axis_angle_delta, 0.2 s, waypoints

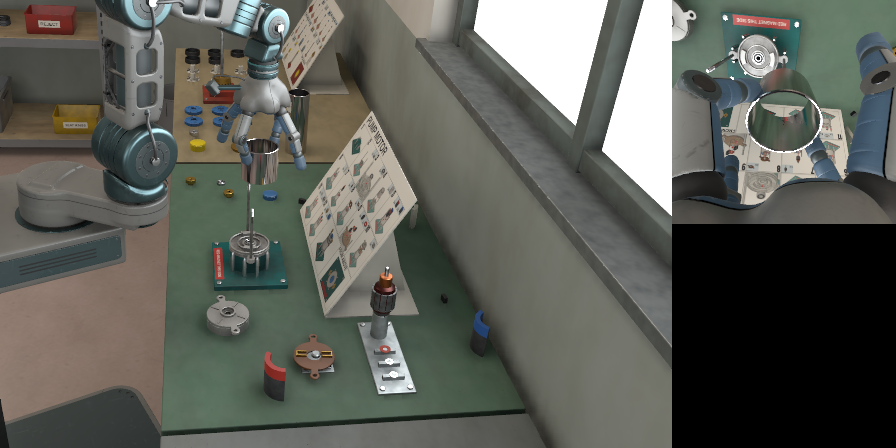R 451 -65 251, 0 0 -100, 90 44 0, 69, tips 0 -44 157, 97 0 156, 0 44 158, -98 0 156. Base. Camera -248 -1313 919, 51 70 -50, 83 -55 8

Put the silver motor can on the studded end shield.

position: -2.9 -3.0 0.2; rotation: -0.03 0.31 -0.95 1.6; gripper: 5.4; thumb: 0.0 2.1 -0.6; index: 0.0 0.0 0.0; middle: 0.0 -3.1 -1.2; ring: 0.0 0.0 0.0
base: 0.0 0.0 0.0
